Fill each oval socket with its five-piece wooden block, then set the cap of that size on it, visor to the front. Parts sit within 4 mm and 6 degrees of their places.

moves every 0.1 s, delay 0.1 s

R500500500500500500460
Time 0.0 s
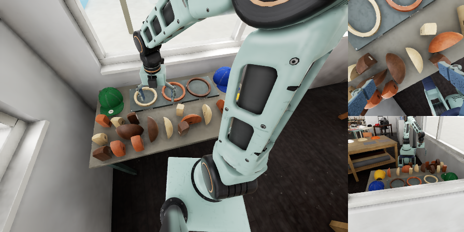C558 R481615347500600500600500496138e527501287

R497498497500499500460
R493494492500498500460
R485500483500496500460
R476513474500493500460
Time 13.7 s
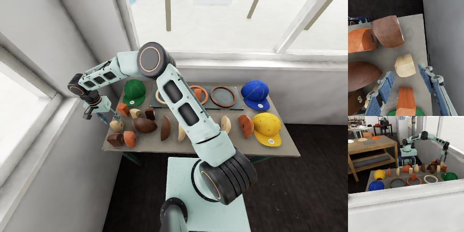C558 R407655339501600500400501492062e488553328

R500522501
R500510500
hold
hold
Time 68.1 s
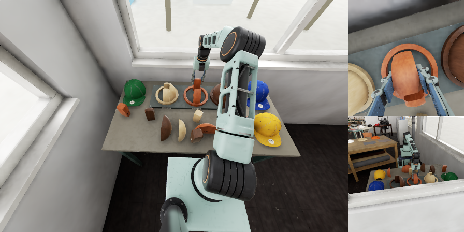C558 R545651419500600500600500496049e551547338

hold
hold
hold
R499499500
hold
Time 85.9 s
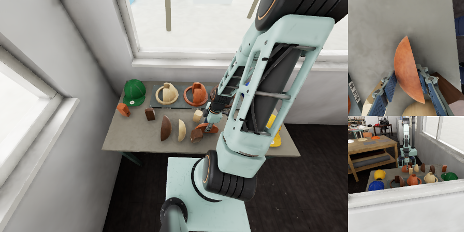C558 R553664335500600499499499400046e547512308

R500451500e494475452
R500445501e492476447
R501448503500499500500
R500459513500496500500
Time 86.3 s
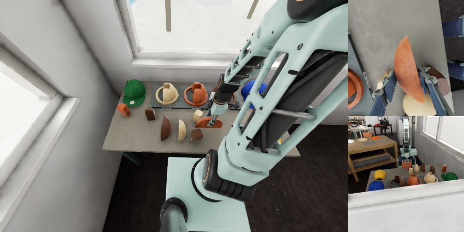C558 R553644335500600500499500400046e544502290

R499471524499493500500
R498482541499489500500
R496490553500485500500
R494493560501482500500
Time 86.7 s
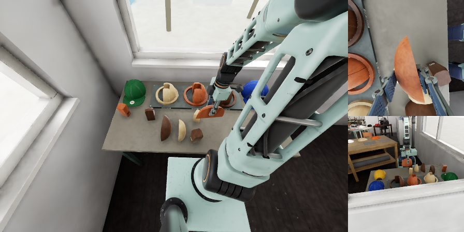C558 R552632348500600499512499401046e542500285

R492495561501481500500
R491495562501480501500
R490496561501480501500
R487496560502478500500
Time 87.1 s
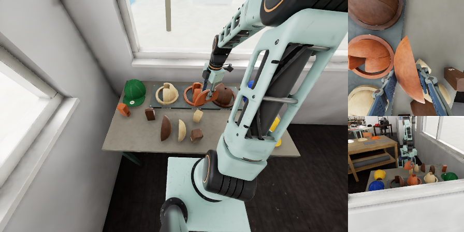C558 R549630374499600498540499408046e545508302

R484495560502475500500
R482495556501473500500
R481496550501471500500
R481497538502472500500
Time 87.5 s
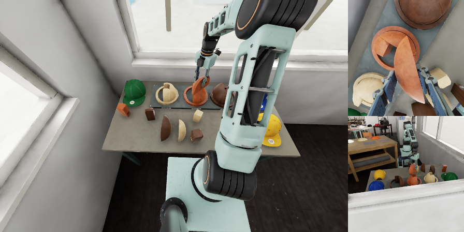C558 R542628399499600498572499431046e545520319

R482497526502473500500
R482496516502472501500
R483497508501471501500
R486500502501473500500e503504503
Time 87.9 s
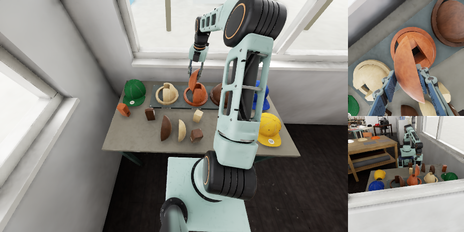C558 R534627410499600499594500467046e544529327

R488506499501478500500
R492521498500485500500
R496536499500492500500
R499548499
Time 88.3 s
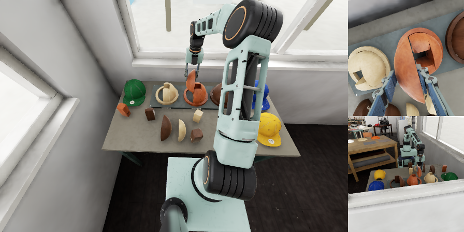C558 R530634410500600500600500495046e545531329

R500552499500499500500
R500543500
R500530500
R500513500
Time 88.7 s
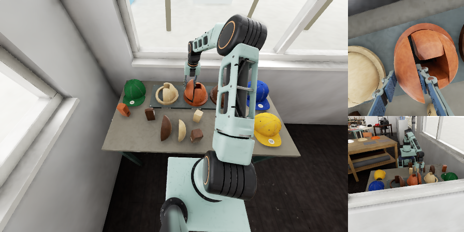C558 R530653409499600499600501497046e545539335

hold
hold
hold
hold
R502500499
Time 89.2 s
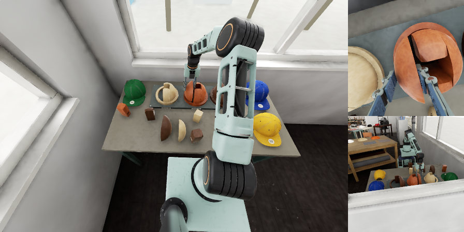C558 R530656409500600500600500497046e545541336

R505501499
R506502500
R505502500
R505502500
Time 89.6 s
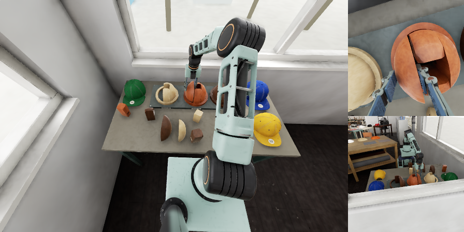C558 R531657409499600500600501497046e546541336

R503503499
R501504500
R500505500
R500505500
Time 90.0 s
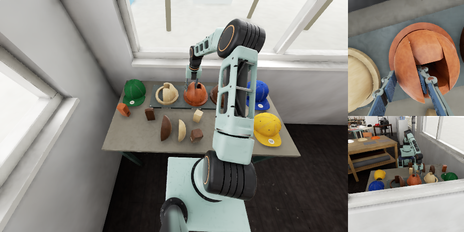C558 R532658409499600500600500497046e547542336

R500505500
R500505500
R499505500
R499504500
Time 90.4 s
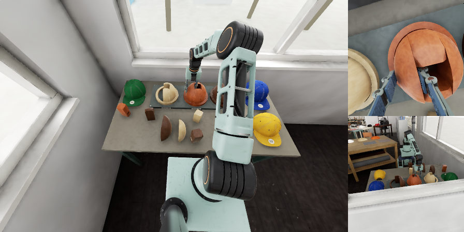C558 R533661409500600500600500497046e546543337

hold
hold
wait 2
R500501499500500500512
hold
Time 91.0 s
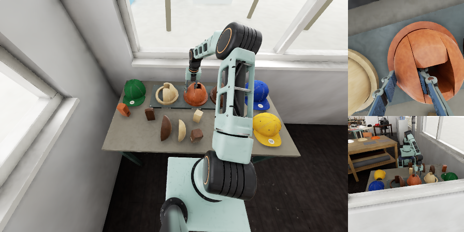C558 R532662409500600500600500497046e546544338

hold
hold
hold
hold
R500493501
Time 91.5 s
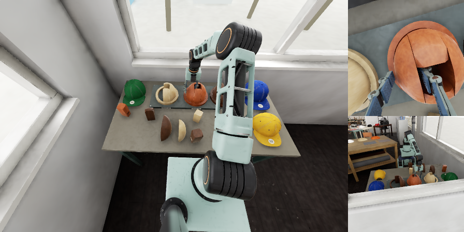C558 R532662409500600500600500497059e546544338

R500482501
R500467500
R500454499
R498453500e502480487
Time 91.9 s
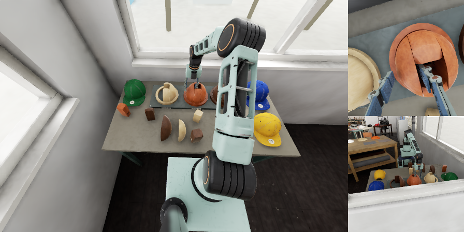C558 R532654409500600500600500497059e546540335

R495465501
R492481499
R486494496
R482501488500501500500
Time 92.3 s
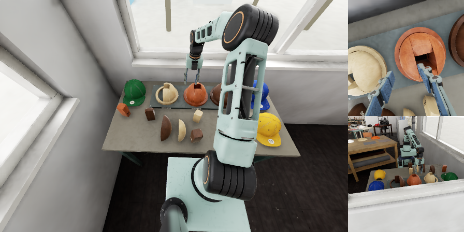C558 R530639409500600500600500497059e546533331

R481504478
R481504464
R482504452
R484504444
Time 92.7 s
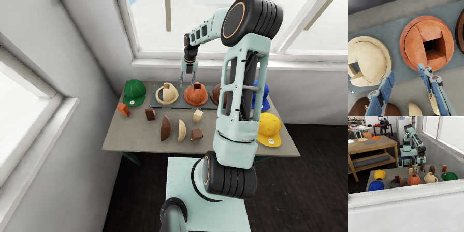C558 R522640400500600500600500496059e543527326

R487504440
R490503438
R492503438
R494503439
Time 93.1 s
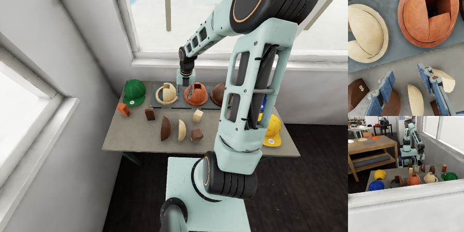C558 R516642375500600501600500496059e540514312

R496503438
R497504439
R499507441
R500510450
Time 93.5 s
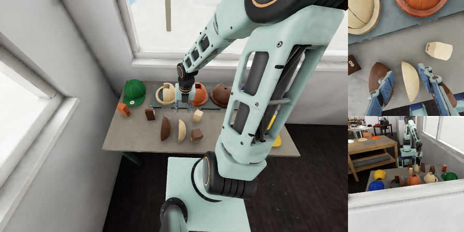C558 R514643348500600501600500496059e537505298

R500511465
R500509481498500501500
R500505492
hold
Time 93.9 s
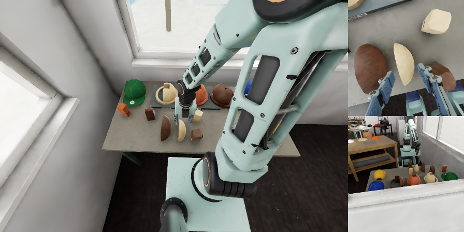C558 R514648332500600500600500496059e535502292

hold
hold
R501512501500500499500e501506514
R502526501
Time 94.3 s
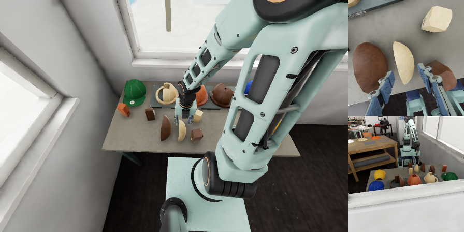C558 R514648331499600499600501496059e535503292

R501536501
R500538500
R500530500
R500519500
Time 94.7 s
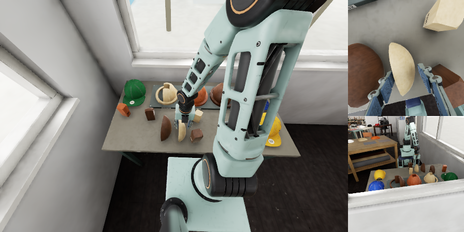C558 R515662332500600499600500496059e532510306

R500508500
R500502500
R500500500
hold
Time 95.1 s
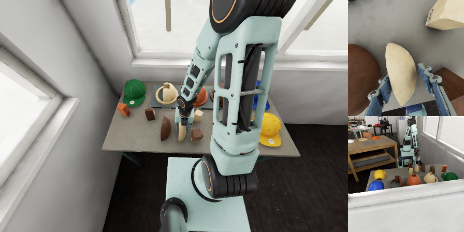C558 R515667332500600499600500496059e529513311

R500500500500501500471
hold
hold
hold
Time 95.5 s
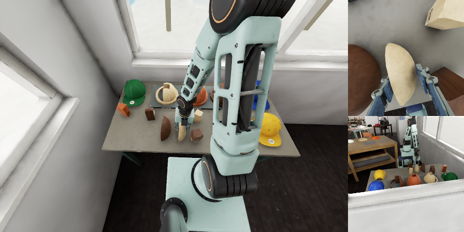C558 R515667332500600499600500495044e529513311

hold
hold
R500498500
R500491500
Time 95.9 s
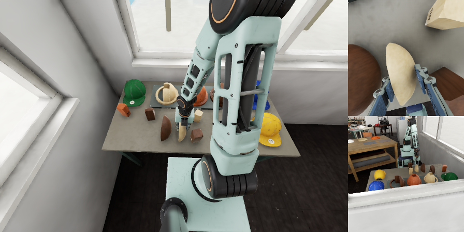C558 R515667332500600499600500495043e529513311

R500482500500499500500
R499470502500498500500
R497462507500495500500
R492465518500489500500
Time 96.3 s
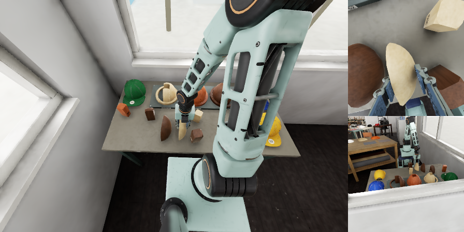C558 R515657333501600500600499497043e533509304

R487473531500481500500
R482480543499472500500
R478484551499466500500
R475484554500463501500
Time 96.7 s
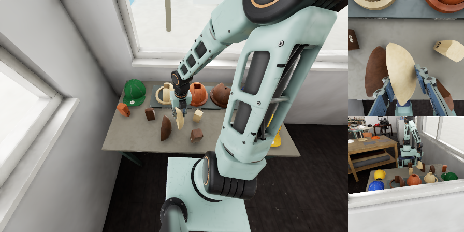C558 R508646347501600498595500530043e537507301

R474484554501462501500
R475483554501460501500
R474483554501458501500
R474483552501456501500
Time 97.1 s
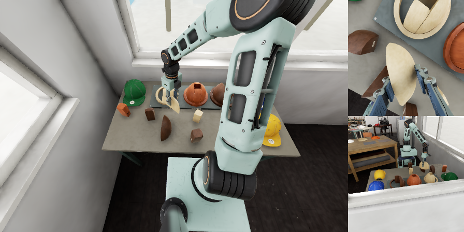C558 R498639371501600498563501578043e540515314

R474483550502454501500e500531532
R475486545502454501500
R477488542501453501500
R479491537501453500500
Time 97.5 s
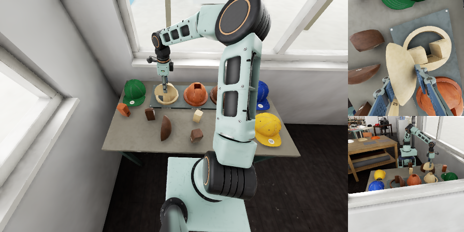C558 R487632391501600498499502600043e539529328

R481495532501452500500
R483497526501452501500
R485496523501452501500
R486496519501452501500
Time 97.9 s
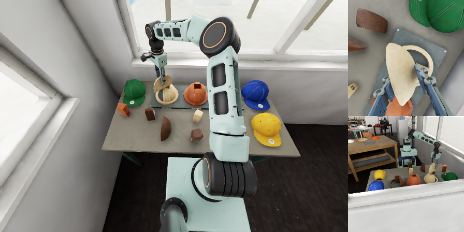C558 R479630404501600499433501574043e534542337

R488498516501453500500
R491501512501459500500
R493506508501468500500
R496518505500479500500e499517506
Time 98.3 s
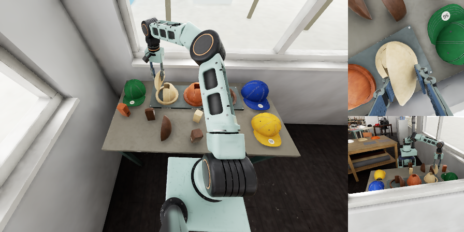C558 R475630410501600500402501520043e528551341

R497531503500488500500
R499545501
R500551500
R500544500500500501500
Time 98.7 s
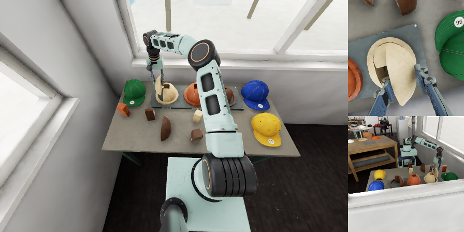C558 R474645412501600500400501504043e527559344

R500529499
R501513499
R500503500
hold
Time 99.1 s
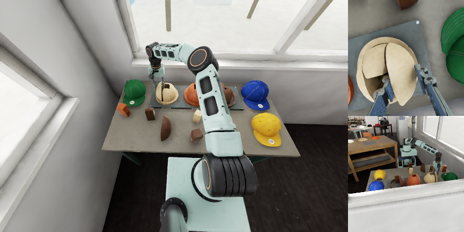C558 R474656412500600500400500504043e528565346

hold
R501499500
R502500500
R504501500
R505502500
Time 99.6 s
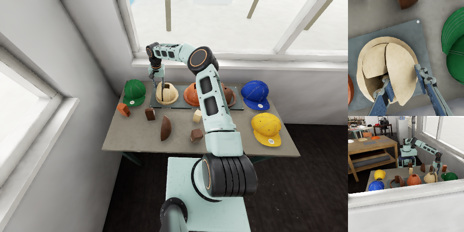C558 R474657412500600500400500504043e528565346

R506502500500499500500
R504503500
R502504500
R500505500
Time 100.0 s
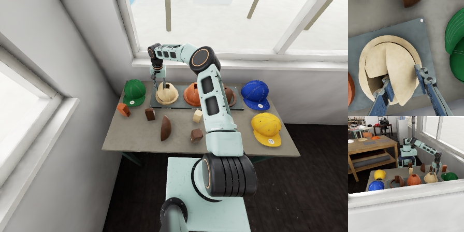C558 R476658412500600499400500503043e529565346

R499505500
R499505500
R500505500
R500505500
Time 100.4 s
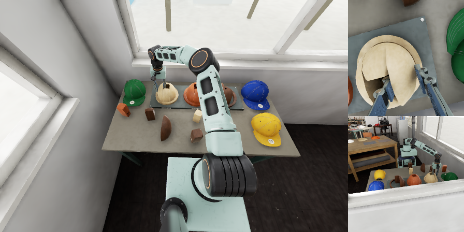C558 R476661412500600499400500503043e529566347

R500505500
R500503500
hold
hold
R500502500500500500513
